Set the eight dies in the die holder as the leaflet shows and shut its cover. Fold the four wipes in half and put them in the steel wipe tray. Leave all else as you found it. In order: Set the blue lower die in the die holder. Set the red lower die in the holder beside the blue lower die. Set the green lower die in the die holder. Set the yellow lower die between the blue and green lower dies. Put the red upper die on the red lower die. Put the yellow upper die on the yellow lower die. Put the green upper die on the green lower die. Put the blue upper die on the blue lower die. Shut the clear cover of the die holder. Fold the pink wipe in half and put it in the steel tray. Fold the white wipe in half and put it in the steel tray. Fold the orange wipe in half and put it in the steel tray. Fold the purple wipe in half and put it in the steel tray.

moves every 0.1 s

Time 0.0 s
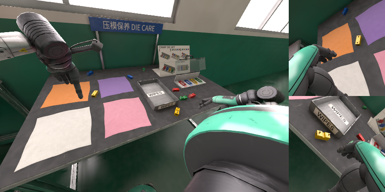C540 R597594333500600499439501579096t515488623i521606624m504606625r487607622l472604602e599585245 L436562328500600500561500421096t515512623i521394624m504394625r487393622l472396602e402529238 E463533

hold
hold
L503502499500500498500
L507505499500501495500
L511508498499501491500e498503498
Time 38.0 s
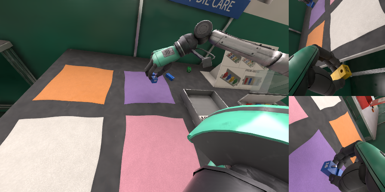C547 R521563339491597524406500467018t515532624i522564625m506564625r490543556l478542551e611517285 L388564249486597522415500448018t515469624i523437625m507437625r489457556l478458551e394534151 E463533

R500497499 L500498499
R500491499501500500500e501498500 L501492499e501495499
R501484499e503492500 L501484499e501489499
R501480499e503486501 L501479499e502486500
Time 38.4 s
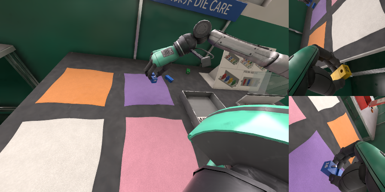C546 R520563341491596525406500466018t515532624i522564625m506564625r490543556l478542551e610520287 L387564250486596522415500448018t515469624i523437625m507437625r489457556l478458551e394536152 E463533

R501485499e501487502 L501485499e501490501
Re500493502 L500495500
hold
R499498501
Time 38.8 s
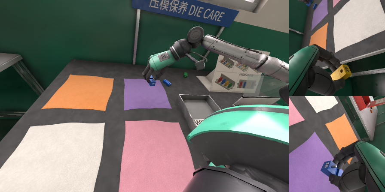C545 R518566343491596525406500466018t515532624i522564625m506564625r490543556l478542551e609521290 L385567252486597522415500448018t515469624i523437625m507437625r489457556l478458551e393538154 E463533

R500497500 L500497499
R501495499e500498501 L501494499e500500500
R501494499e500496501 L501494499e500499501
R500494499e500495501 L500495499e500497500
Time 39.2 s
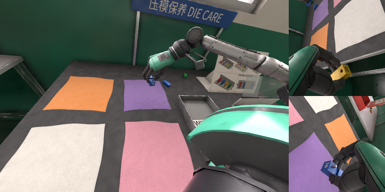C545 R518566344491596525406500466018t515532624i522564625m506564625r490543556l478542551e608522291 L385567252486597522415500448018t515469624i523437625m507437625r489457556l478458551e392539155 E463533

R500495499e500496501 L500496500e500497500
R500494500e500495500 L500494500
R501493500e500495500 L500494500
R501494499e500498501 L500494499
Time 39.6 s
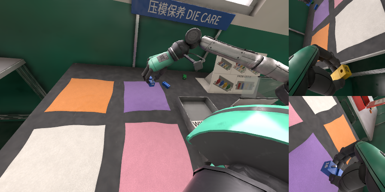C544 R517566345491596525406500466018t515532624i522564625m506564625r490543556l478542551e608523292 L384568253486597522415500447018t515469624i523437625m507437625r489457556l478458551e392541156 E463533

R500494499e500497501 L501494499
R500495500e500497501 L501495499
R500496500e500495500 L500496500
R500496500 L500496500
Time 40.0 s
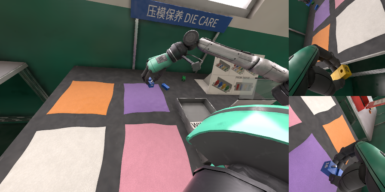C544 R516567346491596525406500466018t515532624i522564625m506564625r490543556l478542551e607524294 L383569254486597522415500447018t515469624i523437625m507437625r489457556l478458551e391541157 E463533

R500497499 L500497500
hold
hold
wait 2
B498498500
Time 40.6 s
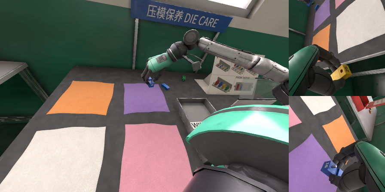C544 R516567346491596525406500466018t515532624i522564625m506564625r490543556l478542551e607524294 L383568254486597522415500447018t515469624i523437625m507437625r489457556l478458551e391541157 E463533

B495495499
B492491498
B489488496
B486485496
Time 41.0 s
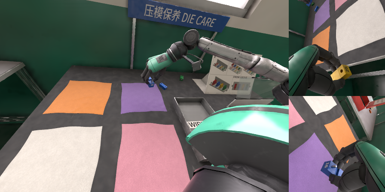C544 R516567346491596525406500466018t515532624i522564625m506564625r490543556l478542551e608524293 L383568254486597522415500447018t515469624i523437625m507437625r489457556l478458551e393541157 E463533

B483482495
B480478495
B477475494
B475472493
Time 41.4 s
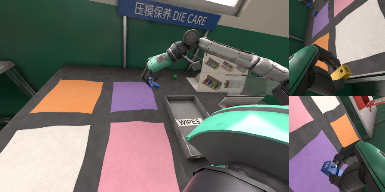C544 R516567346491596525406500466018t515532624i522564625m506564625r490543556l478542551e607524294 L383568254486597522415500447018t515469624i523437625m507437625r489457556l478458551e392541157 E463533

B472470492
B469467491
Lt503464483i498520493 B467465491
B466463490
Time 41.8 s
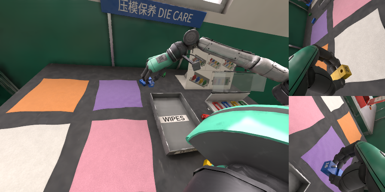C544 R516567346491596525406500466018t515532624i522564625m506564625r490543556l478542551e607524294 L383568254486597522415500447018t515469624i523437625m507437625r489457556l478458551e392541157 E463533

B464461490
B462459490
Rt505534484m499482492 B461458490
B460457489
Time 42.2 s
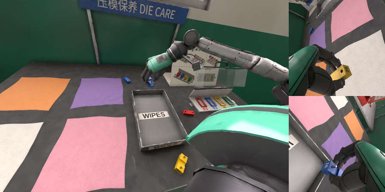C544 R516567346491596525406500466018t515532624i522564625m506564625r490543556l478542551e607524294 L383568254486597522415500447018t515469624i524437626m507436625r489457556l478458551e391541157 E463533

B459456488
B458455488
B458455488
B458455489
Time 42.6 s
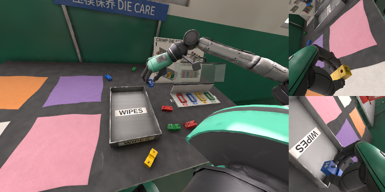C544 R516567346491596525406500466018t515532624i522564625m506564625r490543556l478542551e607524294 L383568254486597522415500447018t515469624i524437626m507436625r489457556l478458551e391541157 E463533

B459456489
B459456489
Lt504464483m498521490 B460457488
B460458489
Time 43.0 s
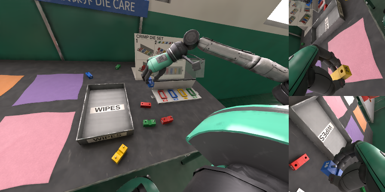C544 R516567346491596525406500466018t515532624i522564625m506564625r490543556l478542551e607524294 L383568254486597522415500447018t515469624i524437626m506436625r489457556l478458551e391541157 E463533

B462459490
Lm501519491 B463461490
B465463490
B467465491
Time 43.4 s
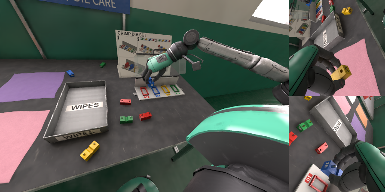C544 R516567346491596525406500466018t515532624i522564625m506564625r490543556l478542551e610524293 L383568254486597522415500447018t515469624i523437626m503437625r489457556l478458551e393541157 E463533

B470466492
B472469492
Rt503535484 B474472492
B477475493
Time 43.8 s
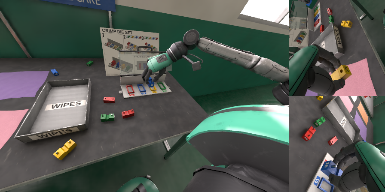C544 R516567346491596525406500466018t515532624i522564625m506564625r490543556l478542551e607524293 L383568254486597522415500447018t515469624i523437626m503437625r489457556l478458551e391541157 E463533

B480478495
B482481496
B485484496
B489488496
